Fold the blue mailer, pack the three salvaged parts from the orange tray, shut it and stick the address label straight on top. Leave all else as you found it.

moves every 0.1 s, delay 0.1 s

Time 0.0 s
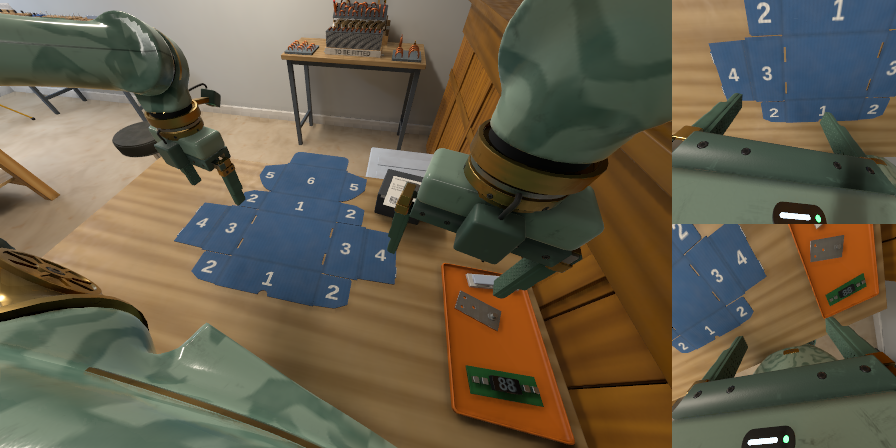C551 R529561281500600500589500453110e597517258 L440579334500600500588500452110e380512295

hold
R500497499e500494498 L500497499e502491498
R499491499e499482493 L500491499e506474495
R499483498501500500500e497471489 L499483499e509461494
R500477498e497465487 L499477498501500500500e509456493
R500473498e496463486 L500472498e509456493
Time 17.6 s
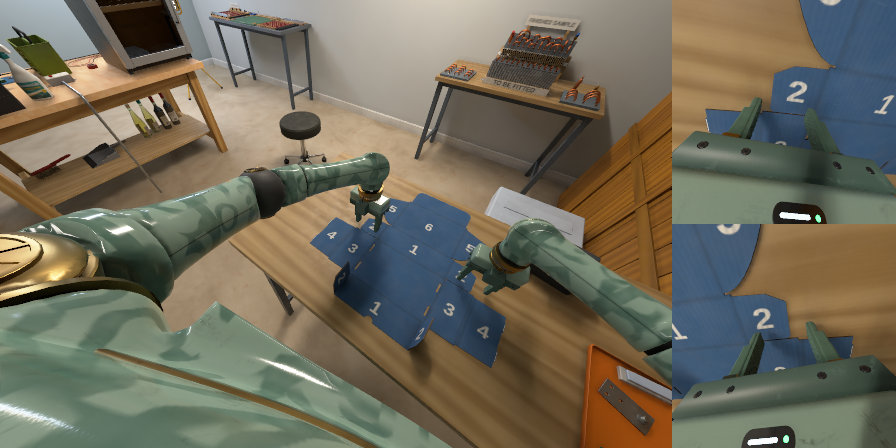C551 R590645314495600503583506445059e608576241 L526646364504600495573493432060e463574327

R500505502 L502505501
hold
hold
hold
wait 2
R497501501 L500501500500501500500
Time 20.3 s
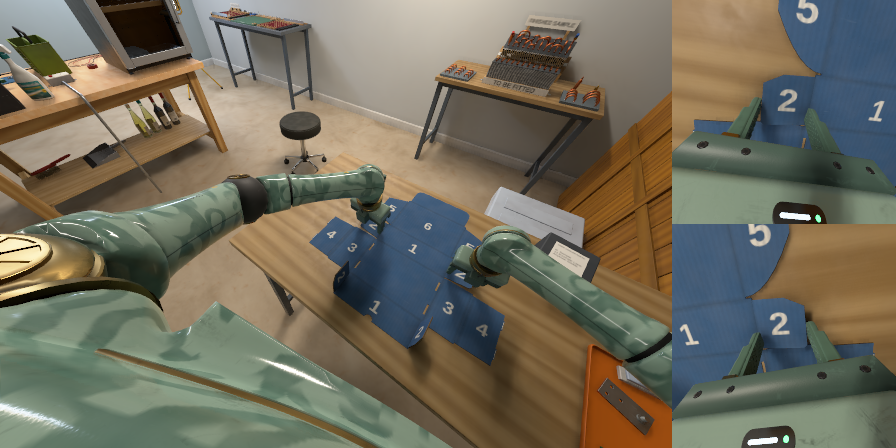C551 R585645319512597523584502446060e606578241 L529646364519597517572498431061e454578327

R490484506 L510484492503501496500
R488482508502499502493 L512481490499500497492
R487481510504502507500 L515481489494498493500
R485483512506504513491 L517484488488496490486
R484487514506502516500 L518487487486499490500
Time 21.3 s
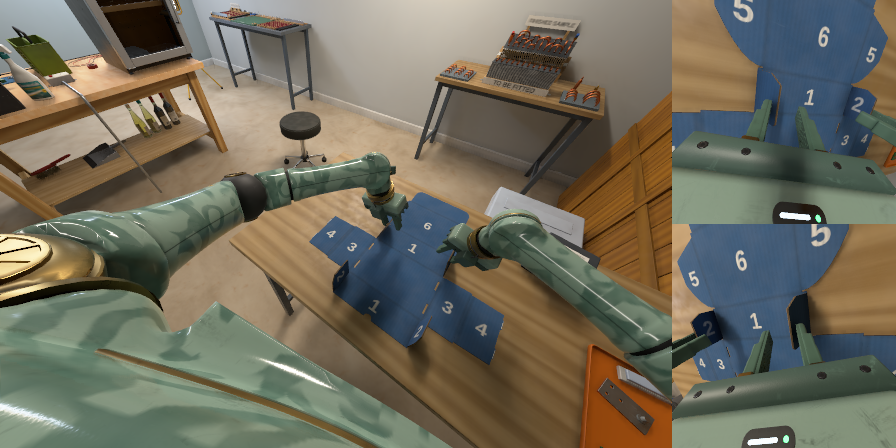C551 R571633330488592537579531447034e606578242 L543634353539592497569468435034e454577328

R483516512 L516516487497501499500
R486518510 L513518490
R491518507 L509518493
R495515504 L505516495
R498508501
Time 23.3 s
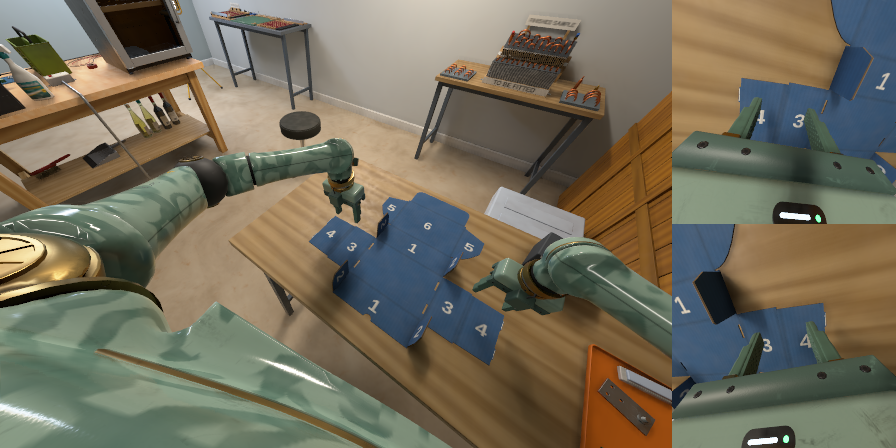C551 R590634297495599514580512441060e619570224 L507635363514599498576488436060e436570331

R503527462493496499500 L464527493499504507500
R499524472495496500500 L474524492499504505500
R499519483497497500500 L485518494499503502500
R499512492 L493512497500502501500
R499506497 L498505499
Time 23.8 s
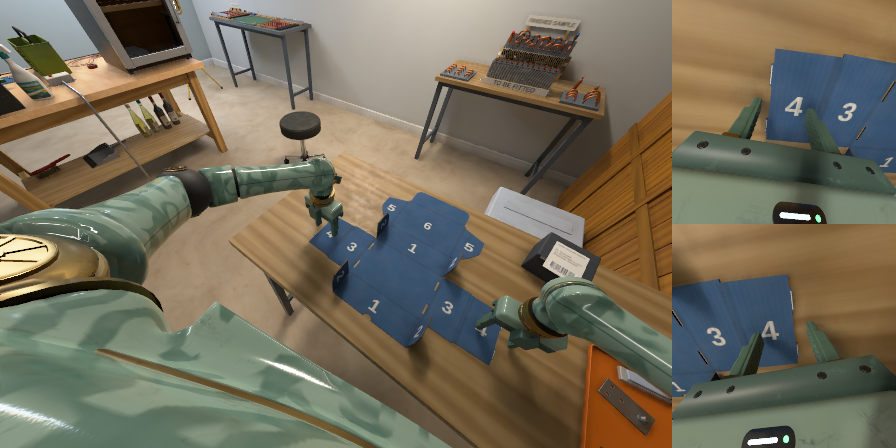C551 R591646282495600504583506445060e620573215 L492647360505600496573493432060e428574328

L500502499
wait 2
L500499500
hold
R499500502 L500500500
R497502504 L500503500
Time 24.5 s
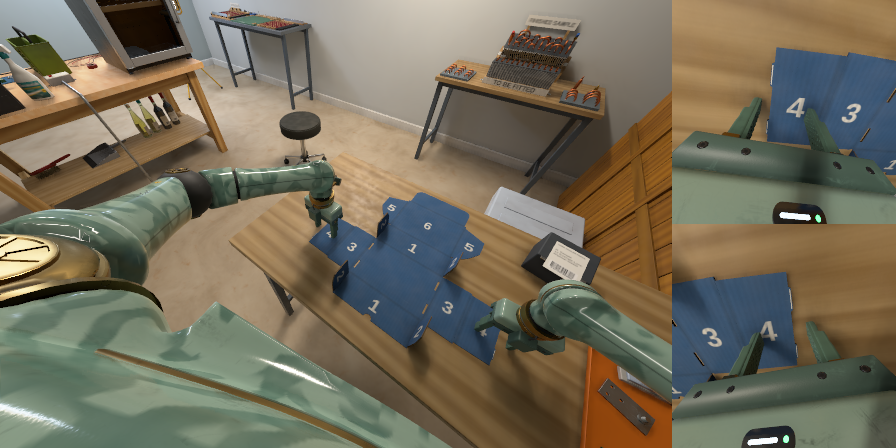C551 R590647282495600504583506445060e620574214 L492648360505600496572494431060e428574328

R496503505 L501504499
R496503504 L503503498
R496502503 L504502497
R495502504 L507502495
R493502505 L509501493499500499500
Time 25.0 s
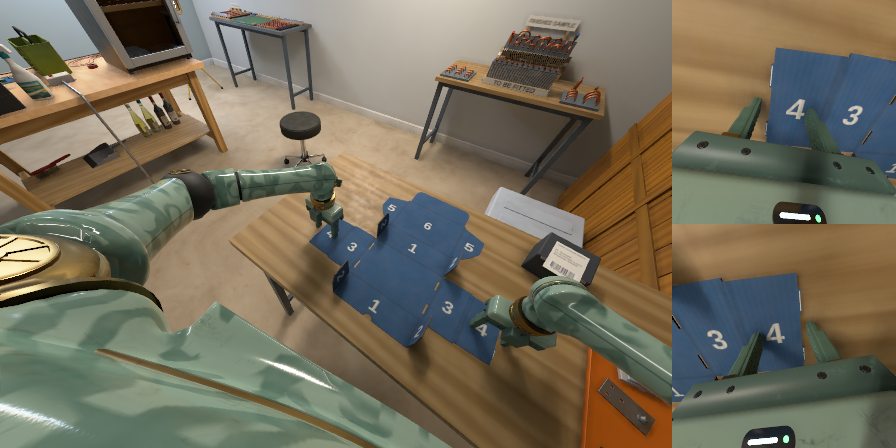C551 R589649284496600504583505445061e619575217 L492649360504600497573495431061e429575328

R492501506 L509501493
R494501505 L506501495
R495501503501499501500
hold
hold
R496497503506499497500 L504498497504501494500
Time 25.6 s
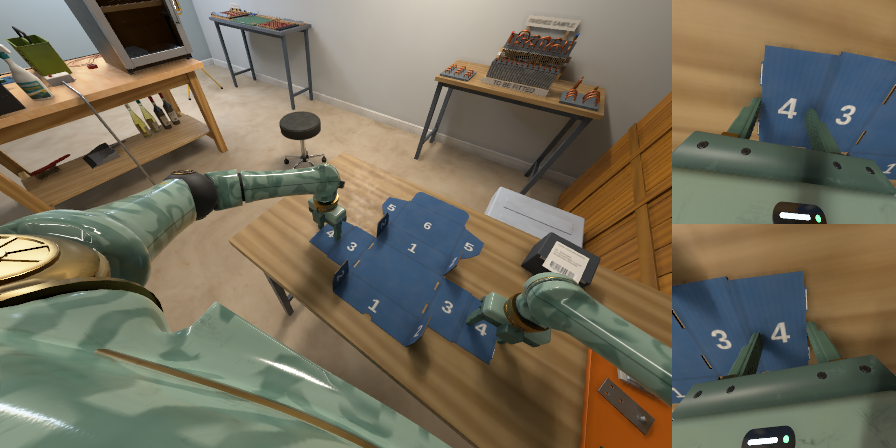C551 R587649285496600503583505445061e618576219 L494649359504600497573496432062e430575328

R496493503512499493500 L503495497509500490500
R495490502515501492500 L503491497511499487500
R495488502516503494500 L504488496510498486500
R495487503514504496500 L506487496507496487500
R495486504512504498500 L507486496505496489500
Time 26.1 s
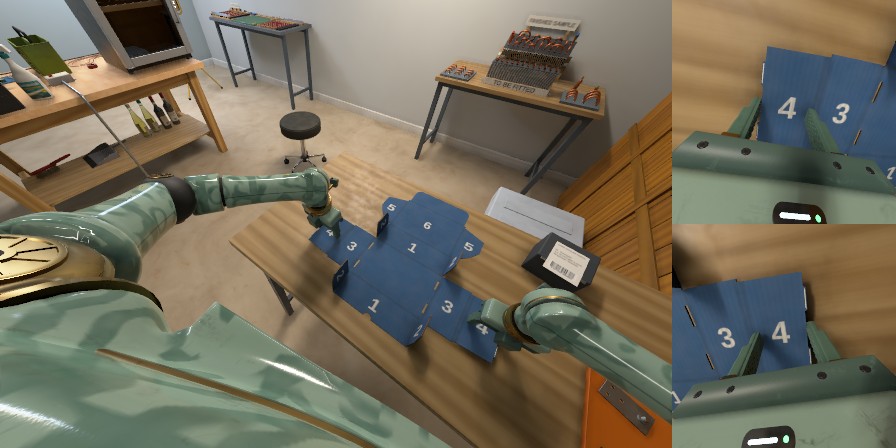C551 R587645285508598521582505444061e619576213 L494646359518598513574495433061e419575325

R494483505508502501500 L507483496502498492500
R493479505504500503500 L507480494499500495500
R491477507501499504500 L510477493496501498500
R489477509499499505500 L512476492494501500500
R486474511499499508500 L515474489492502499500
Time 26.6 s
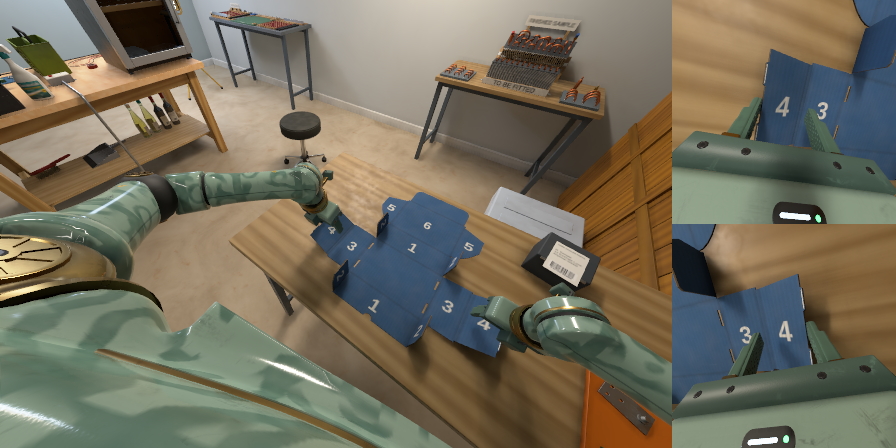C551 R585636287509595531580511441061e621574211 L497637357528595517576489436061e414572324

R483471513499498510500 L517471487490502498500
R478469516499497513500 L522469483487502497500
R474469520500497515500 L527469480485503496500
R469471525501498517500 L532471476484503495500
R465474528501498517500 L536474473484502495500
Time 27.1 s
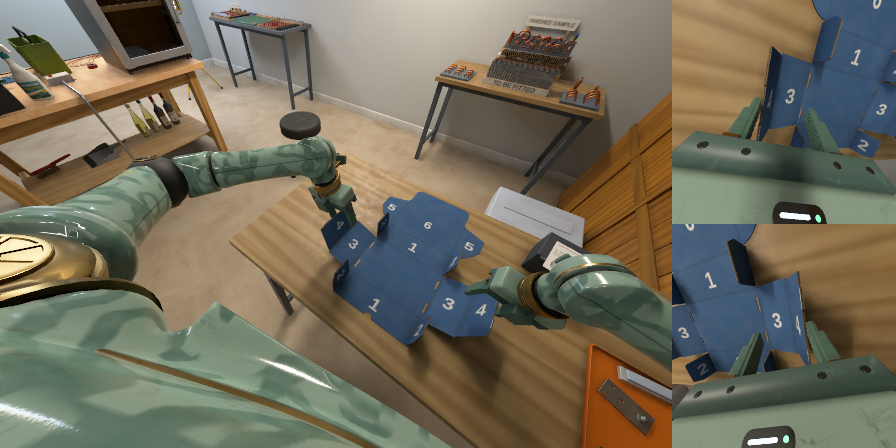C551 R576621295491595529579525443060e621569219 L506622350531595497573475437060e421567329

R462481529501499515500 L538481471486501495500
R463488529501499513500 L538488471488501496500
R466497527499499509500 L535497473491501499500
R470503523498500505500 L530503477494500501500
R480505515 L520505485
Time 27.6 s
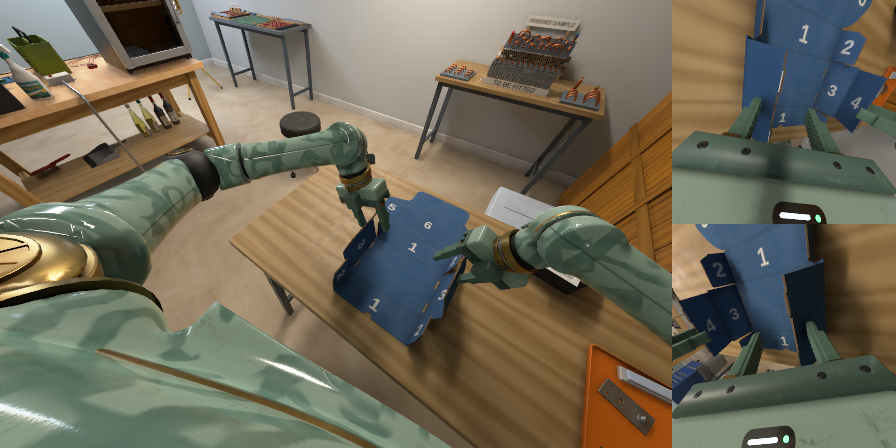C551 R557613310467590528572543445060e615571234 L525614335536590475570457443060e435567332

R491502506500500500500 L508502493500500501500
R508496493498500497500 L491496505503500503500
R523491481495500494500 L477491517505500506500
R534489474492500490500 L466489526508500510500
R535490472490500487530 L463490526509500512473
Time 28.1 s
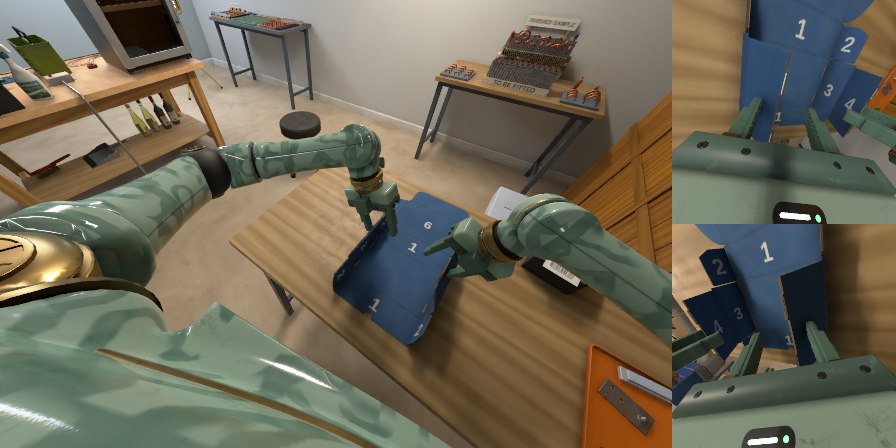C551 R555613312468592525572540443060e614569238 L528614334532592475572460444060e438565333

R526492479492500489500 L470494515507500510500
R512495489494500492500 L477498502505500506500
R500501498494500493500 L476503490504500505500
R490507506494500493500 L472507482504500506500
R478515516494500492500 L472515472505500507500
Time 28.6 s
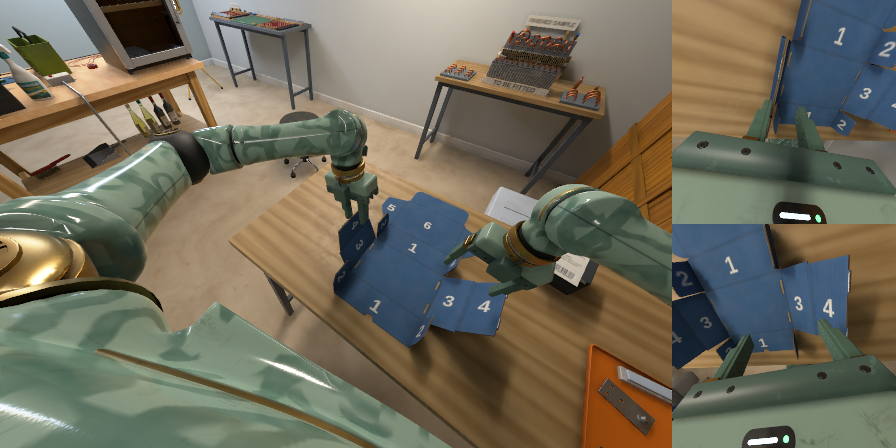C551 R566610302486598511577517439090e617560238 L511611340516598488577480440033e430559334

R470523524494500492500 L477521464505500508500
R468532526495500493500 L484528459505500507500
R471540524497500495500 L491531457504500506500
R479546517498500497500 L496530462503500505500
R486548511 L498525471502500504500
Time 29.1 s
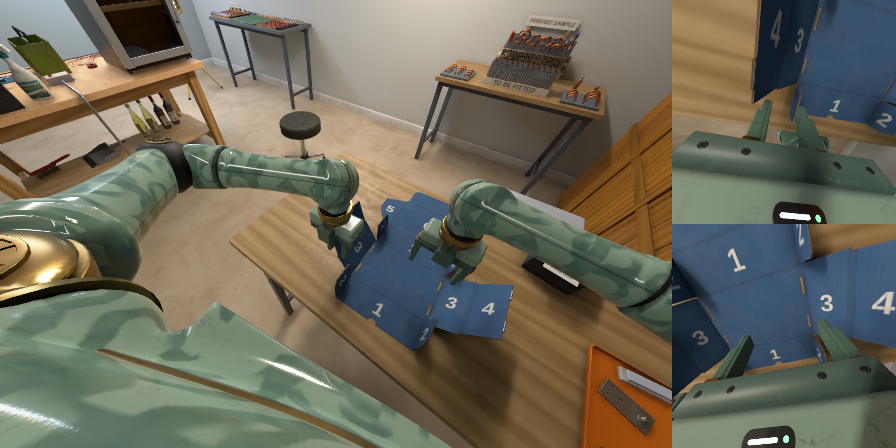C551 R553624313499600501579501438090e601564257 L500623322504600497579495439033e426563332

R493545506 L499518482502501503500
R496538502501500500500 L499511491
R499526500 L500506496500500500500
R500515499
R500506500
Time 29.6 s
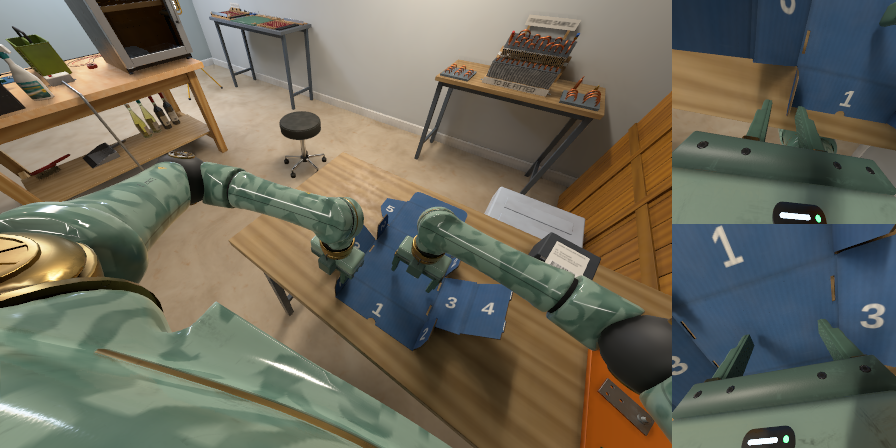C551 R548645317500600499579500438090e591576259 L499632313500600500578500438033e430568331

hold
hold
hold
hold
R503505497 L502510494500498500497
R505509496 L505520489500496500496
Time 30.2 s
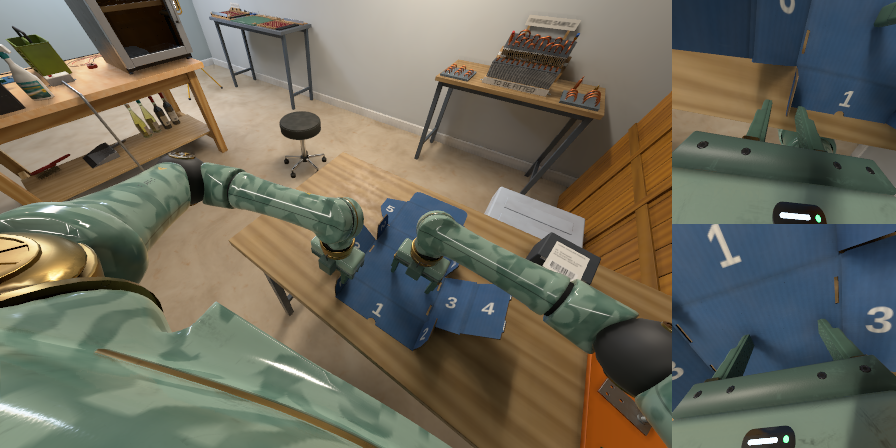C551 R549646317500600500579500438090e590577259 L500632313500600500579500438033e430568331

R504511497 L504522490
R502510498 L502517496500499500496
R502511499 L500510499
L501503501500500500496
L501500501
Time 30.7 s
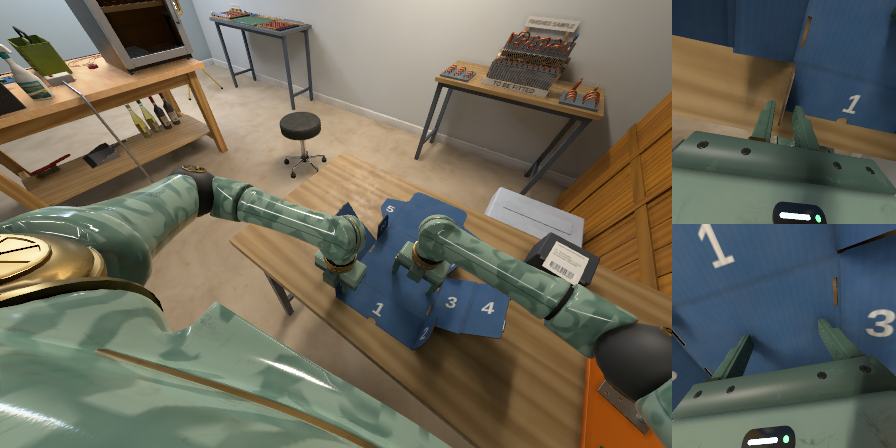C551 R550648317499600501579501438090e591578258 L501641310500600500581500441025e432574329

L501500501500500500496
hold
L500500501500500500496
hold
L500500501500500500497
